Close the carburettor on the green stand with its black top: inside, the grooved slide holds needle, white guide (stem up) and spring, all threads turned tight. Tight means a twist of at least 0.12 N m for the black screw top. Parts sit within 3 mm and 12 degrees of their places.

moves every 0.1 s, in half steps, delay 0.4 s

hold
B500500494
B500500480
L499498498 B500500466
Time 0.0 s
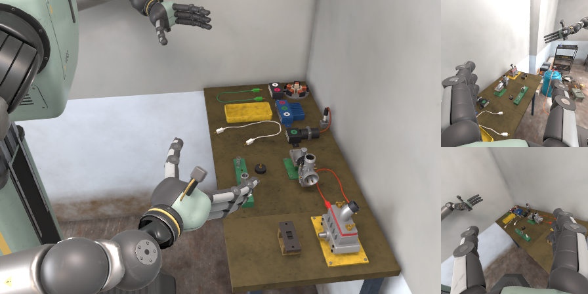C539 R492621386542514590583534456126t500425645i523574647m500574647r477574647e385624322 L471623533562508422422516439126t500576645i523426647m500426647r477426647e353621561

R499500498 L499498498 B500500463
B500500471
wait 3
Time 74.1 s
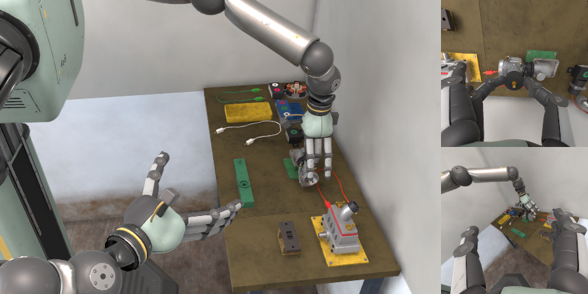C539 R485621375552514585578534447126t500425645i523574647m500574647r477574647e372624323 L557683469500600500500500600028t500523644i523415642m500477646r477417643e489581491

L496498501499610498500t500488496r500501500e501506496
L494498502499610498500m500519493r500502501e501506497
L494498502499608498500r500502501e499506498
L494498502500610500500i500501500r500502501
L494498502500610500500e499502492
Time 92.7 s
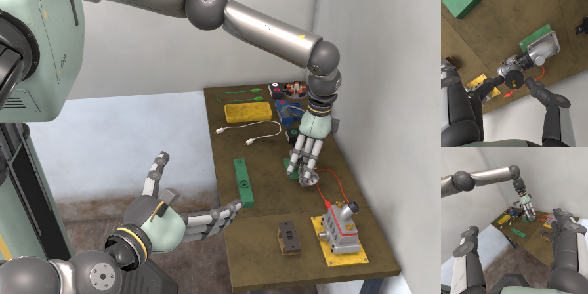C539 R485621375552514585578534447126t500425645i523574647m500574647r477574647e372624323 L557683468500600500550500587034t500527645i523401633m500475647r477400631e487588485

L493498505499588498500t500470486i500503503m500544474r500504504
L495496504500572500500i500504503r500506505
L495496504500554500500t500469485i500504503m500543475r500506505e500502494
L495496504498530501500i500504503r500506505
Li500505503
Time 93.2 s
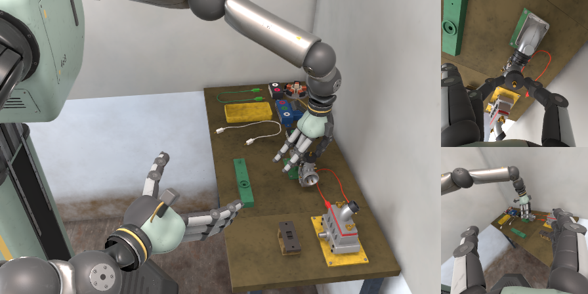C539 R485621375552514585578534447126t500425645i523574647m500574647r477574647e372624323 L557683468500600500595500532028t500524644i523404635m500478646r477402633e489582491

L495496504500500500500
Lt500470486r500502501
L495496504500502500500i500504502r500502501
L495496504500522500500i500505503r500503502
L495496504499544498500i500505503r500504502e499506498
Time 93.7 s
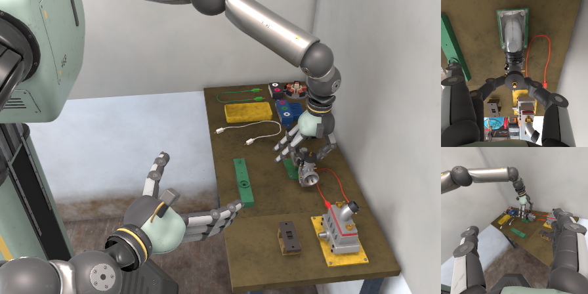C539 R485621375552514585578534447126t500425645i523574647m500574647r477574647e372624323 L557683468500600500600500499027t500523644i523411640m500479646r477411640e489581490

L495496504499570498500
L495496504500586500500e497502492
L495496504500578500500i500501500r500502501e498508490
L495496504499558498500i500501500r500503501
L495496504499534498500
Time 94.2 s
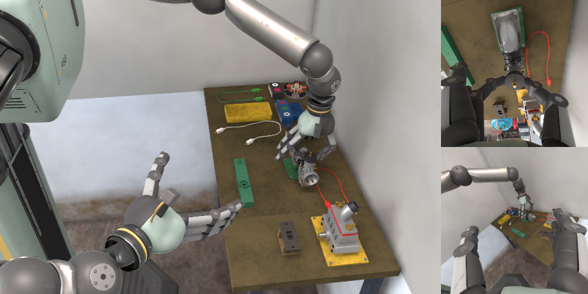C539 R485621375552514585578534447126t500425645i523574647m500574647r477574647e372624323 L557683468500600500598500481027t500523644i523416643m500479646r477414642e489581491

Li500503501r500503501
Lr500503501
hold
L495496504500502500500
L495496504500520500500e498514490
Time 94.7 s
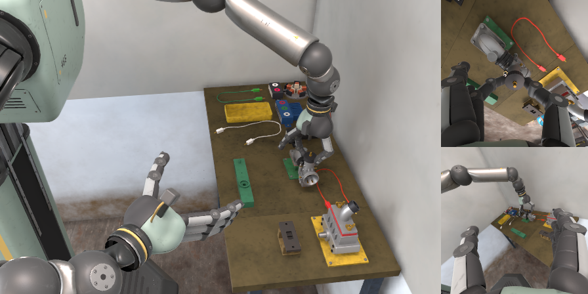C539 R485621375552514585578534447126t500425645i523574647m500574647r477574647e372624323 L557683468500600500570500428027t500524644i523419644m500479646r477420644e490580492

L495496504500544500500
L495496504500570500500e497506492
L495496504500586500500e497504492
L495496504498578501500e498504494
L495496504498560501500
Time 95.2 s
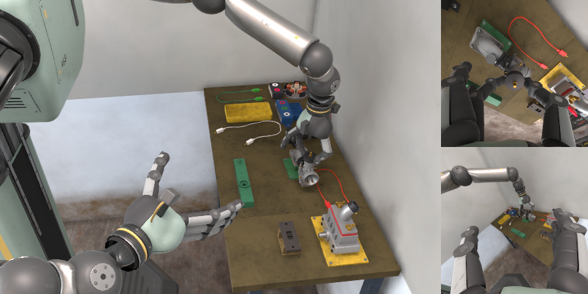C539 R485621375552514585578534447126t500425645i523574647m500574647r477574647e372624323 L557683468500600500561500421027t500524644i523421645m500479646r477422645e489581491

L495496504499534498500
hold
hold
L497496503500518500500e496516489
L497496503500542500500
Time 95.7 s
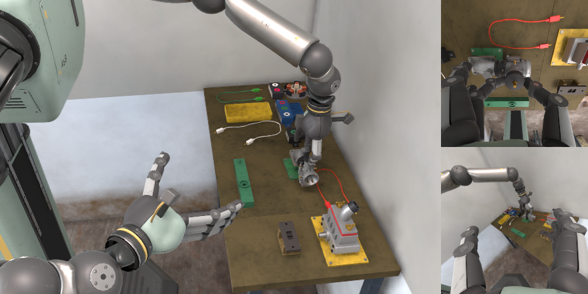C539 R485621375552514585578534447126t500425645i523574647m500574647r477574647e372624323 L557683469500600500501500400027t500524644i523421645m500479646r477422645e490581491

L495496504500562500500
L495496504498576501500
L496496506498570501500
L496496506500554500500
L495496504500530500500
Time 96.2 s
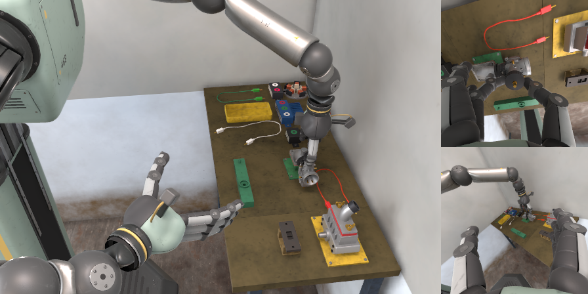C539 R485621375552514585578534447126t500425645i523574647m500574647r477574647e372625323 L557683469500600501470501405027t500524644i523421645m500479646r477422645e490580491

hold
hold
L495496504499508498500
L493496505499514498500
L493496505500518500500
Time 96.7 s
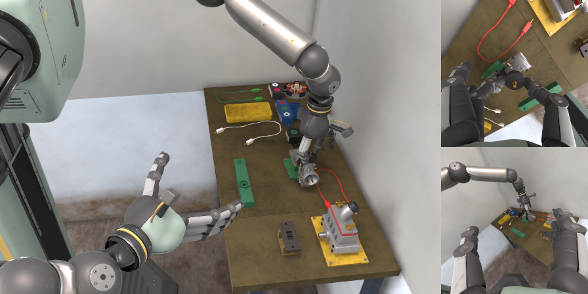C539 R485621375552514585578534447126t500425645i523574647m500574647r477574647e372625323 L557683469500600500435500424027t500523644i523421645m500479646r477422645e490577491

L495496504501518502500
hold
hold
hold
L494496506498502501500t500484494m500524491
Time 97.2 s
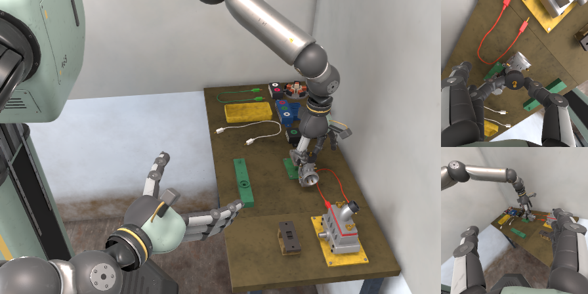C539 R485621375552514585578534447126t500425645i523574647m500574647r477574647e372625323 L557683469500600501426500433027t500523644i523421645m500479646r477422645e490576491

Lt500501500m500501500
L495498504500504500500m500499500
L495496504m500501500
L496486501m500501500
L496470501t500500499
L489442504t500504500m500497499
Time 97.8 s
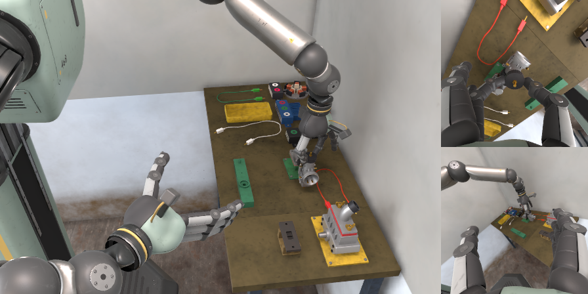C539 R485621375552514585578534447126t500425645i523574647m500574647r477574647e372625323 L557683469500600500425500433029t500525644i523421645m500478646r477422645e490575492

L475422507t500508500i500489494m500492499r500489494
L450418514t500511501i500484491m500489500r500483491e495420563
L428426518t500513500i500484490m500488500r500485491
L420436520500500500500t500513500i500487491m500488500r500488491
L426446518t500513500i500491493m500488500r500491493
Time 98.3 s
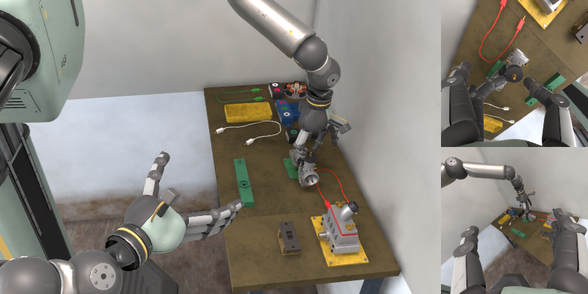C539 R485621375551514585578534447126t500425645i523574647m500574647r477574647e372625323 L555675469500600500424500435034t500527644i523421644m500475646r477422645e490564497

L445462513t500511500i500494495m500489500r500493494
L465478508r500496497
L482490504
Lr500499499
hold
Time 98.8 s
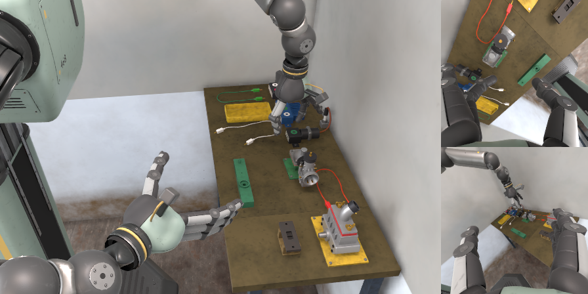C539 R485621375552514585578534447126t500425645i523574647m500574647r477574647e372625323 L538657473501600500424501435069t500544645i523400631m500457646r477400631e485546515

hold
hold
hold
Lr500497498
hold
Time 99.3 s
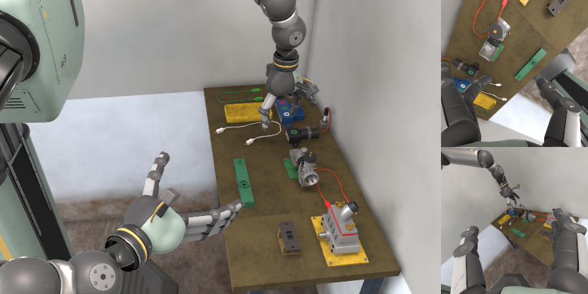C539 R485621375552514585578534447126t500425645i523574647m500574647r477574647e372625323 L535656474500600500424500435079t500549645i523398629m500452646r477400631e485545517

Lr500497497
hold
hold
hold
hold
hold
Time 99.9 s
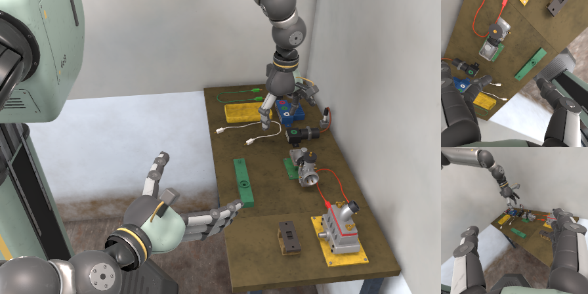C539 R485621375552514585578534447126t500425645i523574647m500574647r477574647e372625323 L535656474500600500424500435079t500549645i523398629m500452646r477398630e485545517

hold
hold
hold
hold
hold
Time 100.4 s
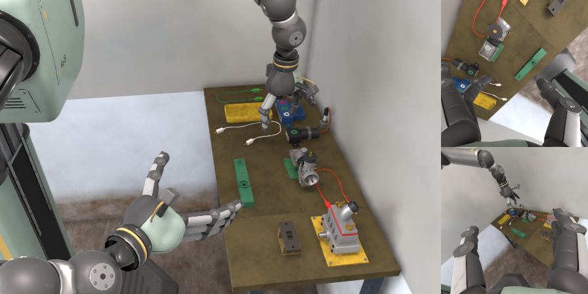C539 R485621375552514585578534447126t500425645i523574647m500574647r477574647e372625323 L535656474500600500424500435079t500549645i523398629m500452646r477397629e485545517

hold
hold
hold
hold
hold
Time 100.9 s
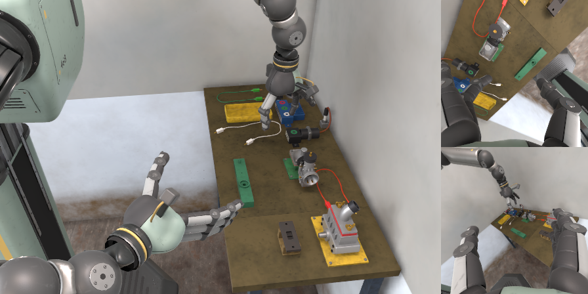C539 R485621375552514585578534447126t500425645i523574647m500574647r477574647e372625323 L535656474500600500424500435079t500549645i523398629m500452646r477397629e485545517

done
